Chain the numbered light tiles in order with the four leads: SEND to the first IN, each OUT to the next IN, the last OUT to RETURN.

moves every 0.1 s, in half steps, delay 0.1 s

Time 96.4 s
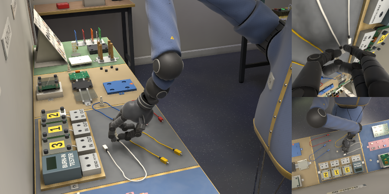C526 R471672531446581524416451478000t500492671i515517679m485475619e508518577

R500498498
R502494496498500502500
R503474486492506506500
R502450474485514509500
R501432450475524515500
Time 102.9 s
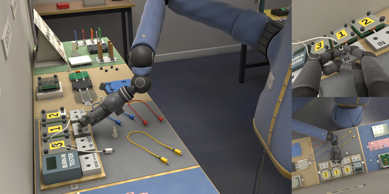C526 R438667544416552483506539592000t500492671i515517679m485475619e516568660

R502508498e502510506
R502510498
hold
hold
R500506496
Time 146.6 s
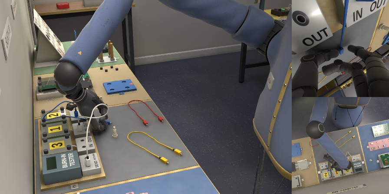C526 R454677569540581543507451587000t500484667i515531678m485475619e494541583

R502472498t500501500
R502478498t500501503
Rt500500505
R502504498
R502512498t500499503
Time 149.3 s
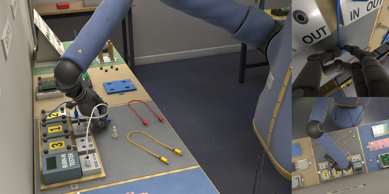C526 R454675569540581543507451587000t500493671i515518679m485475619e495539583

hold
hold
hold
R502480498493496510500
R500462498485492521500e538448576
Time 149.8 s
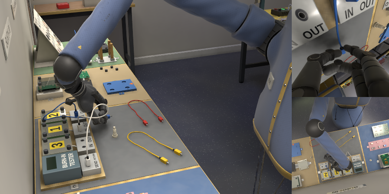C526 R454671569540581543507451587000t500493671i515518679m485475619e496537583

R498454498474490533500e558432608
R494454492470488538500e566442632
R489456487467486542500e570460646
R485458487465484546500
R483460485465484546500
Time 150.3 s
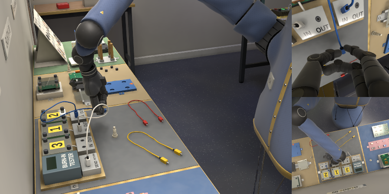C526 R452661567509596525508474596000t500493671i515518679m485475619e512522612

R483462483467484546500
R481466483467484546500
R477470483467484548500e561542628
R473478482469486548500e553556619
R471482480469486548500e545576617
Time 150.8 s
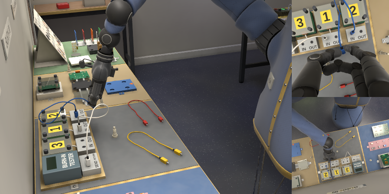C526 R445652562465593494497506600000t500493671i515518679m485475619e530524648

R469494478469484548500e537598614
R467506480471484550500e530616608
R473522484473486547500e523628595
R482536491478490539500e517630581
R490544495487494525500e509618561
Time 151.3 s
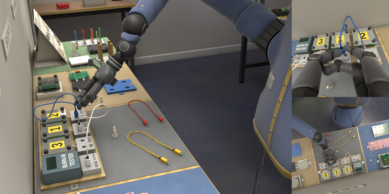C526 R436651556434568467479525595000t500493671i515518679m485475619e539548673

R496544498493498512500e502600542
R500528500
R502510500
R502500498
hold
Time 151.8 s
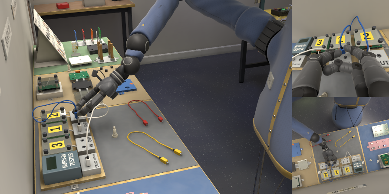C526 R434660555427555460472529591000t500493671i515518679m485475619e539566681

R502500498
R504512500e503532512
R506526502e505556520
R506526502e505554518
R502514498e503540512
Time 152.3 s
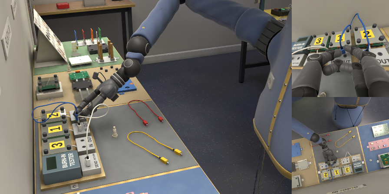C526 R434663555427555460472529591000t500493671i515518679m485475619e539572683

R502510496e503532510
R502510498e503532510
R502508500
R502510500
R502510498
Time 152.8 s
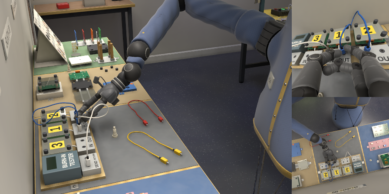C526 R434667555426555460472529591000t500493671i515518679m485475619e539579685

R500508496
hold
R502506498
R502504498
hold
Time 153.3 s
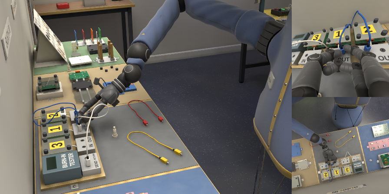C526 R435668556426554460471529591000t500493671i515518679m485475619e539580685

hold
R502498498
R502494498
R500494496
hold
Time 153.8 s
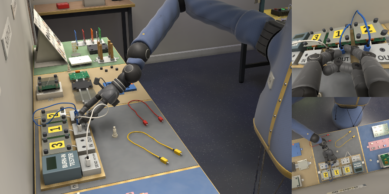C526 R435668556426554460471529591000t500493671i515518679m485475619e539580686

hold
hold
hold
R502480498
R502466498
R500466496
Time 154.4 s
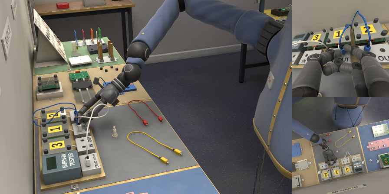C526 R434667555427555460472529591000t500493671i515518679m485475619e539579685

R498480494498500500500
Ri500489495
R500496494
hold
R502496496
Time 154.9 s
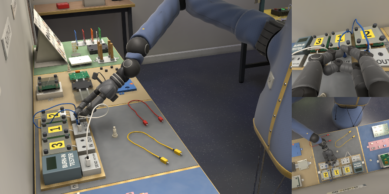C526 R434663555427554459472530591000t500498668i515507675m485475620e540578685

hold
hold
hold
Rt500496501i500513502
Rt500484502i500517502
Ri500517502
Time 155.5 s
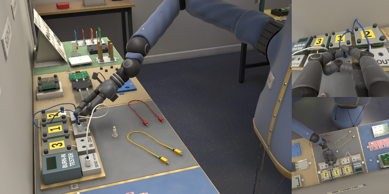C526 R434662555426554459472530591000t500496669i515512676m485475620e540578685

Ri500515502
Rt500496500
hold
hold
hold
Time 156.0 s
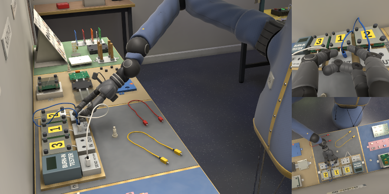C526 R434662555427554459472530591000t500482670i515530678m485475619e540578685

hold
hold
hold
R500508498496500496500
R498520498494500494500e498510500
R496524498492500494500e496512498
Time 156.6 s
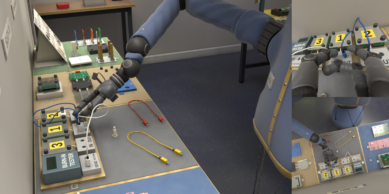C526 R434663555427554459472531591000t500482670i515530678m485475619e540578685

R498522496492500494500
R500512496
R502500498498500498500
R502496498t500502497
hold
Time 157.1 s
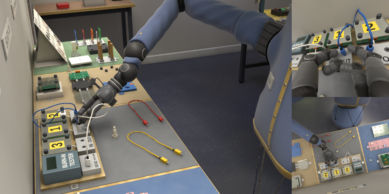C526 R433668554430556456474537589000t500483670i515530678m485475619e539580685

Rt500512499i500489500
Ri500482498
Rt500508502i500481497
Rt500505500i500481495
Rt500508496i500479493
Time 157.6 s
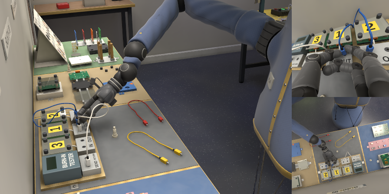C526 R433668554430556456474538589000t500492669i515520678m485475619e539580685

Rt500509493
hold
Rt500507494i500481492
Rt500508494
Rt500509493
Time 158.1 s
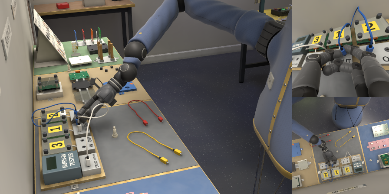C526 R433669554430556456474538589000t500494667i515517679m485475619e539580685

hold
hold
hold
Rt500510498i500489497
Rt500518493i500478490
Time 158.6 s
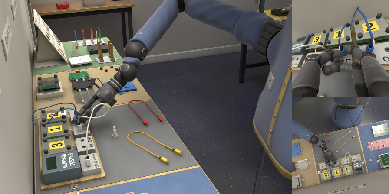C526 R433669554430556456474538589000t500494666i515517679m485475619e539580685

Rt500518492i500477489
Ri500475488
hold
hold
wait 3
R502506500502500506500
